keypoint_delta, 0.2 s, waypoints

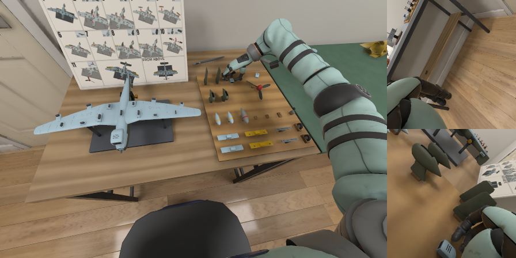R 180 395 466, -4 100 -1, -99 -5 -11, 16, tips 14 19 90, 14 59 92, 5 37 62. L -550 409 -163, 5 98 -21, 100 -4 3, 81, tips 13 10 103, 18 -89 104, 3 -90 105. Base. Camera 1224, 4 87 49, 100 -5 0

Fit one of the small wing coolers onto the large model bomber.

R500502500505500501496499500t500500500i500501500m500500501 L500500500 B500500500
